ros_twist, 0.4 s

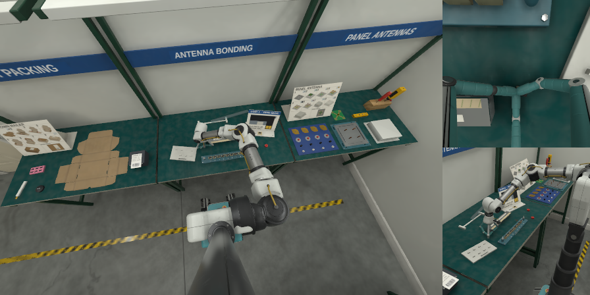R 604 43 -21, 0 0 -100, 49 87 0, 0, tips 0 -6 167, 6 3 168, -5 3 168. Base. Camera 39 -14 1161, 41 -6 -91, -16 -99 0

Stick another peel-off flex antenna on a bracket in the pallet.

twist: {linear: {x: 0.000, y: 0.000, z: 0.011}, angular: {x: 0.00, y: 0.00, z: 0.00}}
gripper: {position: 0.000}
thumb: {thumb_x: 0.000, thumb_y: 0.000, thumb_z: 0.000}
index: {index_x: 0.000, index_y: 0.000, index_z: 0.000}
middle: {middle_x: 0.000, middle_y: 0.000, middle_z: 0.000}
cmd_vel: {linear: {x: 0.000, y: 0.000}, angular: {z: 0.000}}
